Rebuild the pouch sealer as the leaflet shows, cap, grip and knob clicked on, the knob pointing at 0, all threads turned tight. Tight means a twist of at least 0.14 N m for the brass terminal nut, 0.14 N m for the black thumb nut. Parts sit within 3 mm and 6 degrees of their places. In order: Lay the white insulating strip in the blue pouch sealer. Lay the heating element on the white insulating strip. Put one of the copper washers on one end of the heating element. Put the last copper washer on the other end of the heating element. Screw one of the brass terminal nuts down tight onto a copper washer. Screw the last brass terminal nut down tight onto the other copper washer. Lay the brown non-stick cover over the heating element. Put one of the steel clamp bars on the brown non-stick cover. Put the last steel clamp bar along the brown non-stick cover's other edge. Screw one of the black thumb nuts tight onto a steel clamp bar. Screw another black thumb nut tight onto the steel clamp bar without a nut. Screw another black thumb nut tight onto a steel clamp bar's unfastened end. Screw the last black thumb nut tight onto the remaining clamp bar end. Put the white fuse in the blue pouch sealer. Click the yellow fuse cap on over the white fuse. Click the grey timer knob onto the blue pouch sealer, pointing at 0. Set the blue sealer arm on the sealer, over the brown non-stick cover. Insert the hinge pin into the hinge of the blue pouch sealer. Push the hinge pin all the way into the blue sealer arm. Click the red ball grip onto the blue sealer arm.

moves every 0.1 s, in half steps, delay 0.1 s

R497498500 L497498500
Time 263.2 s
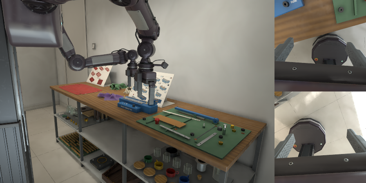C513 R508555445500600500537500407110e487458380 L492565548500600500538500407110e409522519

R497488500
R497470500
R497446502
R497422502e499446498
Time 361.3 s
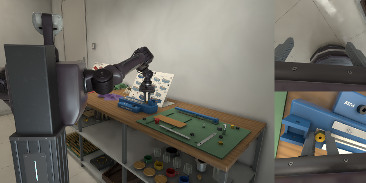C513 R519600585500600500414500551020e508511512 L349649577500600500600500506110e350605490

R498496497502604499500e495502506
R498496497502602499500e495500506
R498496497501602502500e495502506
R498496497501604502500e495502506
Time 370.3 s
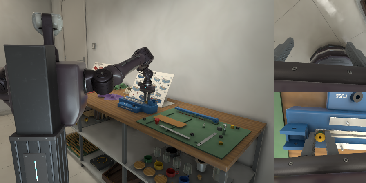C513 R519600585500600500432500574020e508512511 L349649577500600500600500506110e350605490

R498498497500602500500
R498498497500602500500e493502508
R498498497500604500500e493500508
R498498497501604502500e495500506
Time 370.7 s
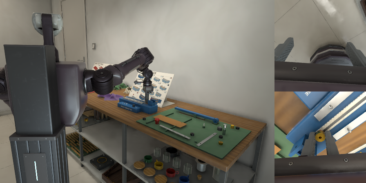C513 R519600585501600500504500600020e508511512 L349649577500600500600500506110e350605490

R498498497501604502500
R498498497500604500500e493502508
R498498497500602500500
R498498497500602500500e495502506
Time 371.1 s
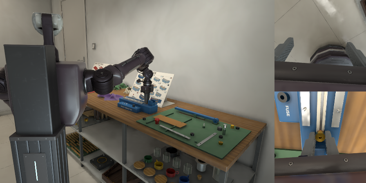C513 R519600585500600500580500561020e508511512 L349649577500600500600500506110e350605490

R498498497500604500500e494498505
R498498497500604500500
R498498497502604499500e496504505
R498498497502604499500e494498505
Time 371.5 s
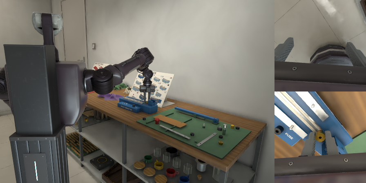C513 R519600585500600500600500496020e508511511 L349649577500600500600500506110e350605490

R498498497500602500500e494500505
R498498497500602500500
R498498497500580500500
R498498497500540500500
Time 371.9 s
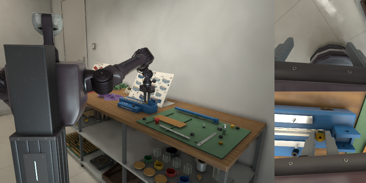C513 R519600585501600500573500432020e508512512 L349649577500600500600500506110e350605490

hold
hold
R498498497500498500510
R498498497500498500506
hold
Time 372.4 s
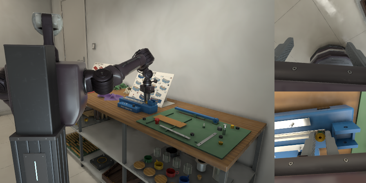C513 R519600585500600500570500429021e509512512 L349649577500600500600500506110e350605490

hold
R498496497500494500500
R498496497500458500500
R499498498500418500500e484480505
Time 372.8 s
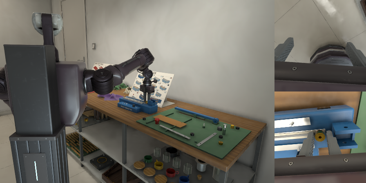C513 R518600585500600500579500439026e508512512 L349649577500600500600500506110e350605490

R499498498500400500500
R498496497500396500500
R499498496500396500500
R499498498500396500500
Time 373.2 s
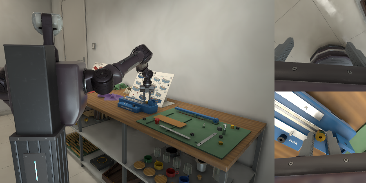C513 R519600585500600500598500522026e505506512 L349649577500600500600500506110e350605490

R499498498500398500500
R499496498502398499500
R498496497502398499500
R499496498500398500500e484494509
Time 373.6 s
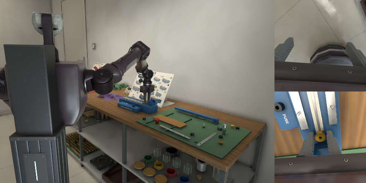C513 R519600585500600500562499578026e502502512 L349649577500600500600500506110e350605490

R499498498499398498500e491504509
R499498498500398500500e495504506
R498498497500396500500e498504507
R499498498500396500500e496504505
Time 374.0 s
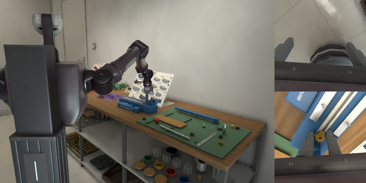C513 R519600585500600500488500599026e501502512 L349649577500600500600500506110e350605490

R499498498500398500500e495504506
R499498498500398500500e495504506
R498496497502396499500e499504506
R498496497502396499500e499504506
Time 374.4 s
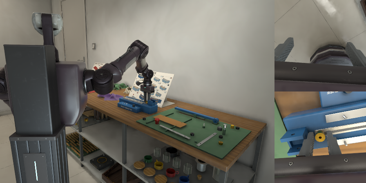C513 R519600585500600500416500554026e501502512 L349649577500600500600500506110e350605490

R498498497500396500500e496504508
R499498498499398498500e494506509
R499498498500398500500e493504508
R497498500500396500500e495504506
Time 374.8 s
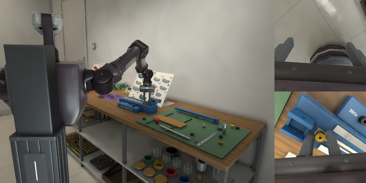C513 R519600585500600500401500489026e500501512 L349649577500600500600500506110e350605490

R498496497500396500500e499506506
R498496497500398500500e499506506
R498498497500398500500e496504505
R498498497500396500500e495504506
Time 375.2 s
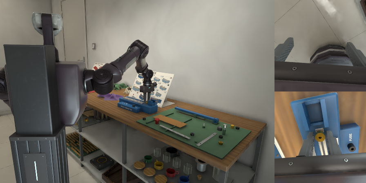C513 R519600585500600500438500422026e501501512 L349649577500600500600500506110e350605490

R498498497500396500500
R499496498500404500500
R498496497500440500500e489496508
R498498497
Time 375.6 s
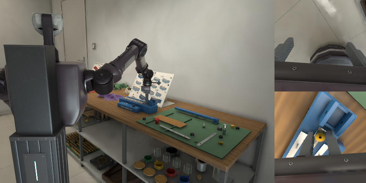C513 R518600585500600500498500400026e498499512 L349649577500600500600500506110e350605490

hold
hold
R498498497499500498474
hold
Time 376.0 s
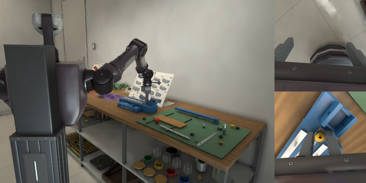C513 R518600585500600500499500400026e498500512 L349649577500600500600500506110e350605490

hold
hold
hold
hold
R499498498502508499500
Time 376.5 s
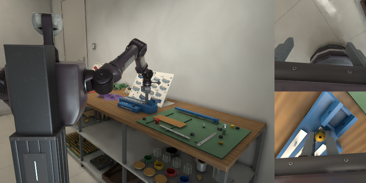C513 R518600585500600500499500400020e498499513 L349649577500600500600500506110e350605490

R499498498503544500500
R499498498503582500500
R499498498500600500500
R499498498500604500500
